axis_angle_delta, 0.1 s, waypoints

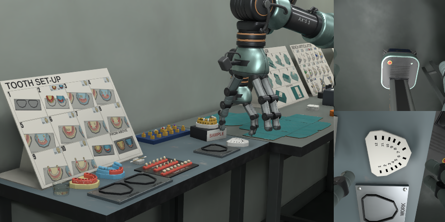R 122 -386 881, 1 1 -100, -43 90 0, 91, tips 0 -55 146, 12 53 147, -12 53 147. L 571 144 1061, 0 0 -100, 0 -100 0, 126, tips 0 75 145, 12 -74 147, -12 -74 147. Base. Camera 1363 995 1293, -56 -81 -19, -83 56 2

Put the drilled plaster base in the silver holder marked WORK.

right position: -1.9 -1.3 -0.5; rotation: -0.12 0.16 0.98 1.2; gripper: 9.6; thumb: 0.0 -0.3 -0.1; index: 0.0 0.3 -0.1; middle: 0.0 0.3 -0.1
left position: 0.1 0.1 -0.1
base: 0.0 0.0 0.0
